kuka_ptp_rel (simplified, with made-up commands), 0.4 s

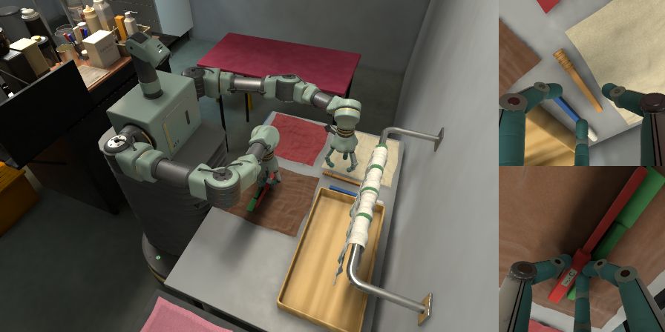R joints 94 7 -99 102 -117 96 66, 418 47 808, 0 0 -100, -100 -1 0, 11, tips 0 -23 146, 6 6 143, -8 6 143. L joints 87 21 -74 55 -143 118 78, 666 202 865, 9 0 -100, 8 100 0, 57, tips 0 37 146, 31 -18 146, -32 -18 146. Torso joints 244. Base. Camera 732 -695 1769, -31 61 -73, 91 42 -4

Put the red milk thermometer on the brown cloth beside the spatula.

R: PTP_REL {A1 -0.02, A2 0.11, A3 -0.22, A4 0.63, A5 0.01, A6 -0.25, A7 -0.88}
R: GRIP(0.0)
L: GRIP(57.5)
